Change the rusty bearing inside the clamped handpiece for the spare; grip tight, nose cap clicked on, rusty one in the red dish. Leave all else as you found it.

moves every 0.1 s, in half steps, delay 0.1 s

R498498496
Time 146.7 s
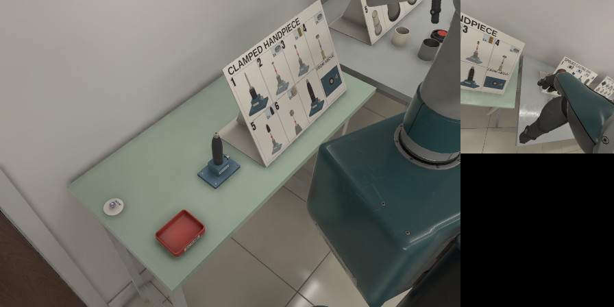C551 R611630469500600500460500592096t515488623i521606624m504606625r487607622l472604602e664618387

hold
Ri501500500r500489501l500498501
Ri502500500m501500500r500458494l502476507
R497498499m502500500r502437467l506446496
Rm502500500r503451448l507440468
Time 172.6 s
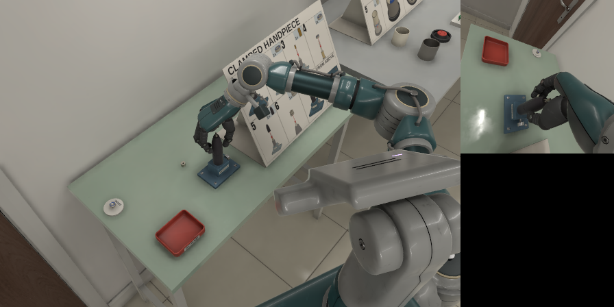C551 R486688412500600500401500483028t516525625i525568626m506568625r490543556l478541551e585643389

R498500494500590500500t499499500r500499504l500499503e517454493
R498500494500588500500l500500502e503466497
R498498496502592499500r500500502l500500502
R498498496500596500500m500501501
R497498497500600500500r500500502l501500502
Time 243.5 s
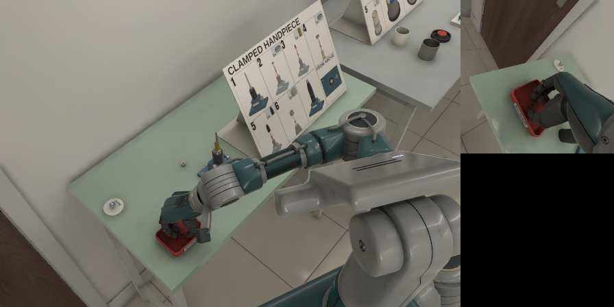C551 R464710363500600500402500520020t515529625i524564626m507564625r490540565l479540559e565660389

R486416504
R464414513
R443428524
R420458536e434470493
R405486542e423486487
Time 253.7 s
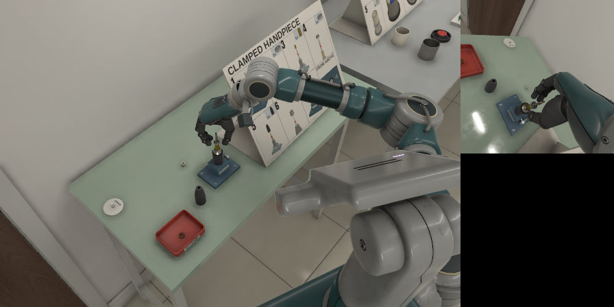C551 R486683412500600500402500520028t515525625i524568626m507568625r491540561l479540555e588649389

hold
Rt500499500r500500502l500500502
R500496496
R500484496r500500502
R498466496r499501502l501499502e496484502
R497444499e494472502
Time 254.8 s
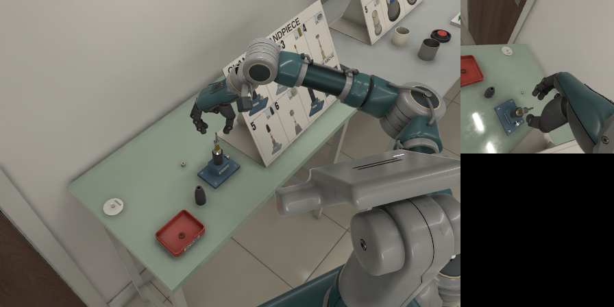C551 R486671410500600500402500520038t515520624i524573626m507573625r490540566l478539560e586643389

R464570426
R466578425
R469574431e481528501
R473564442
R481542460
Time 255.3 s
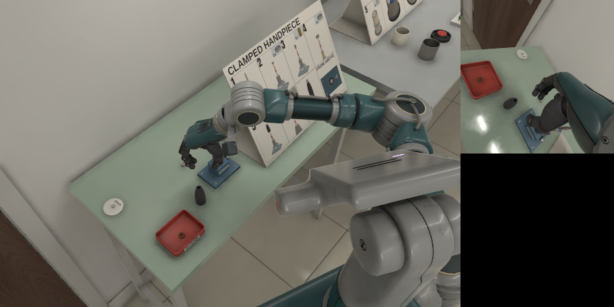C551 R478687394501600500402501520038t515520624i524573626m507573625r490540566l478539560e582649390

R489526474
R495510489
hold
R499500498
hold
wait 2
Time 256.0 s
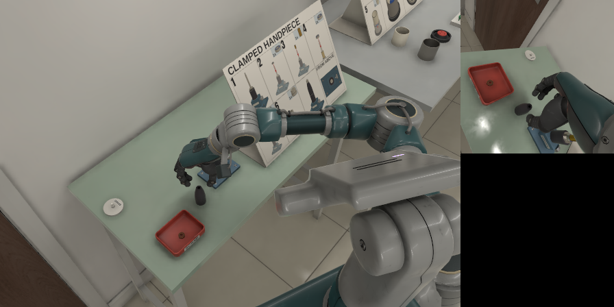C551 R475694388501600500402500520038t515520624i524573626m507573625r490540566l478539560e580652390

R499506498
R497516499
R497534499
R497546497
R498552496
R498548496
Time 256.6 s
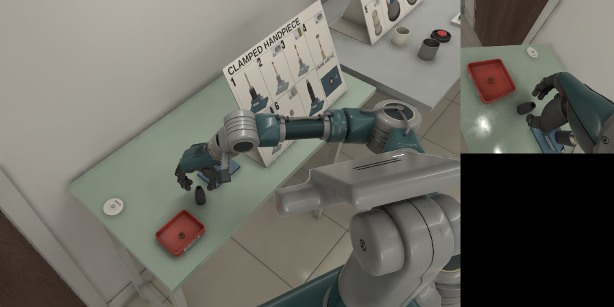C551 R475699388501600500402501520038t515520624i524573626m507573625r490540566l478539560e580655389

R498540496501500502500
R498530496
R499520498
R499510498500500500500
hold
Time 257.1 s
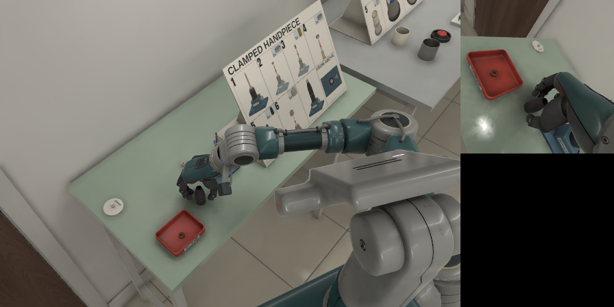C551 R475709388500600500402500520038t515520624i524573626m507573625r490540566l478539560e581661388

hold
hold
R499500498t500505500i500494500m500495500
R499502498
Rt500505500i500494500m500495500
Rt500504500i500494500m500495500
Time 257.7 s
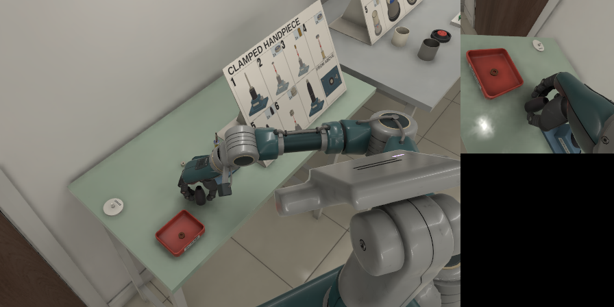C551 R475710389500600500402500520029t515524624i524568626m507569625r490540566l478539560e581661388

Rt500504500i500494500m500495500
Rt500504500i500494500m500495500
Rt500501500i500498500m500499500
Rt501507498i499497498m500498498r500500499l501500499
Rt501513497i499494498m499496498r500500497l501500497
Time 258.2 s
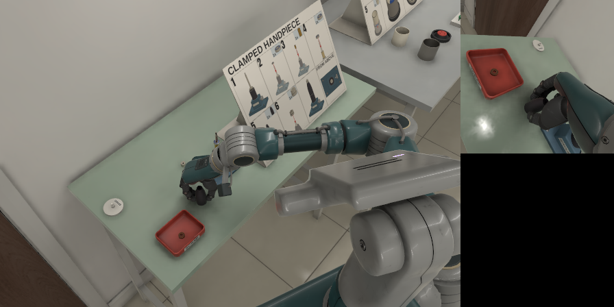C551 R475710388500600500402500520023t515526625i524563626m507564626r490540566l478539560e581661388

Rt501516496i499493498m499494498
R499492498t501514496i499492498m500494498r500500497l501500497
R501482497t501514496i498491497m500492497r500500497
R499464498l501501498
R499444498r500500497l500500498e502470506
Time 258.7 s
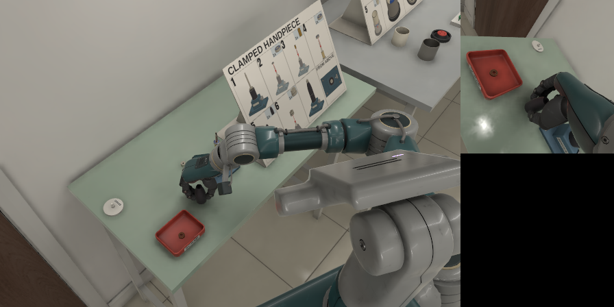C551 R475708389500600500402500520020t515528624i524563626m506564625r490540562l479539556e581660388

R501420502e499454507
R504402505m500494498r500501497l500500498e499444507
R508390514
R510386524
R517392536r500501498l500501499
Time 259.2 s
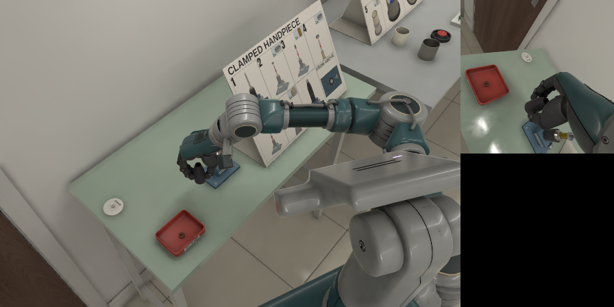C551 R476685391500600500402500520020t515528624i524563625m506564625r490541558l479540553e581649390

R523400549
R531418563
R538442575r500501499l500501499
R537472571
R528498556
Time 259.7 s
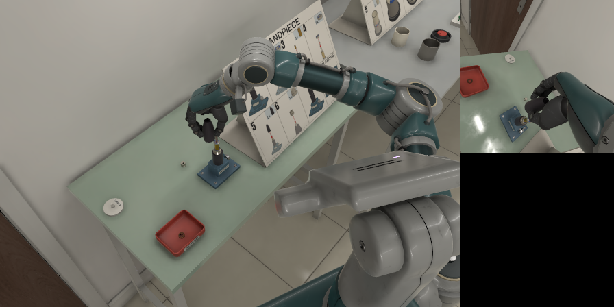C551 R484665406500600500402500520020t515528624i524563625m506564625r490542556l478541551e584641389

R514514529
R504518509
R500512500
hold
hold
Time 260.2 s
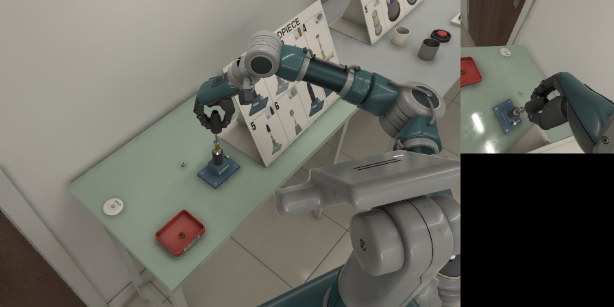C551 R486668412500600500402500520020t515528624i524563625m506564625r490542556l478541551e586642389

hold
R497506497e500498500
R496514495
R496524495
R498532496
R498542496
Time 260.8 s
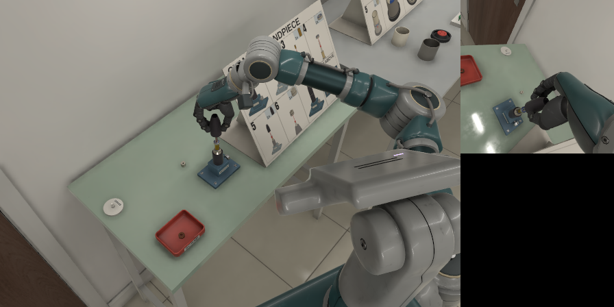C551 R486671412500600500402500520020t515528624i524563625m506564625r490542556l478541551e587643389

R498550496
R498552496
R498546496
R498532496
R498522496
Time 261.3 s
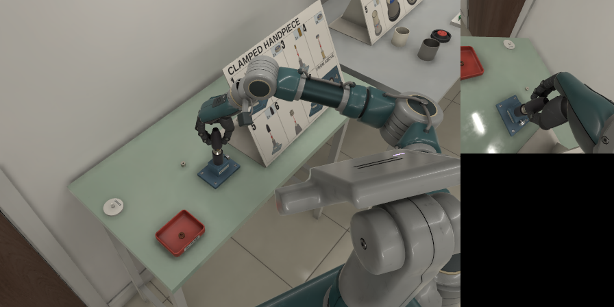C551 R486683412500600500402500520020t515528624i524563625m506564625r490542556l478541551e588649389

R499516498
R499516498
R499512498
R498508496
hold
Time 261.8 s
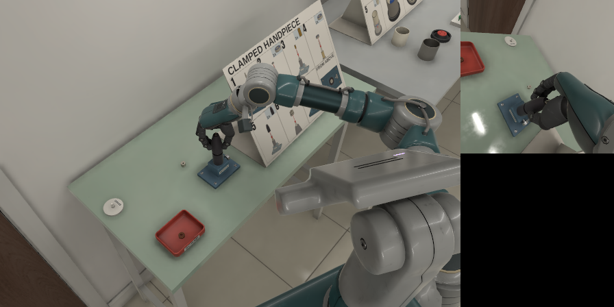C551 R486687412500600500402500520020t515528624i523563625m506563625r490542556l478541551e588651388

hold
R500500496499538498500
R502500495499576498500e500502500
R502500495500600500500
R502500495500606500500
